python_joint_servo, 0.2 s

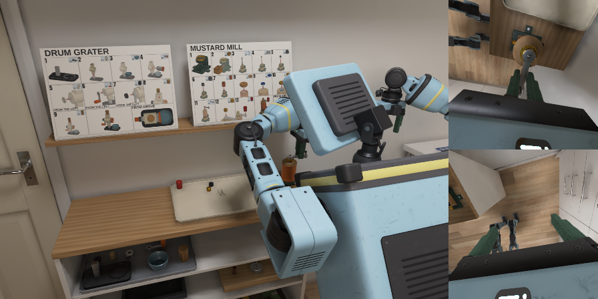R joints 163 58 -95 100 118 -115 47, 437 -334 275, 0 0 -100, 0 -100 0, 110. L joints 141 5 -86 73 106 -101 -20, 521 -22 175, 1 1 -100, 100 0 1, 15. Torso joints 329. Base. Camera -441 551 674, 89 -23 -40, -26 -97 -1
right.servo_j([2.844, 1.007, -1.656, 1.741, 2.058, -2.003, 0.827])
right.gripper.move(0.110)
left.servo_j([2.462, 0.084, -1.506, 1.282, 1.849, -1.756, -0.341])
left.gripper.move(0.015)
torso.move(0.329)
base.move(0.000, 0.000, 0.000)

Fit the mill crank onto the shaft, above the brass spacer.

left.servo_j([2.459, 0.089, -1.503, 1.286, 1.850, -1.751, -0.339])
left.gripper.move(0.033)
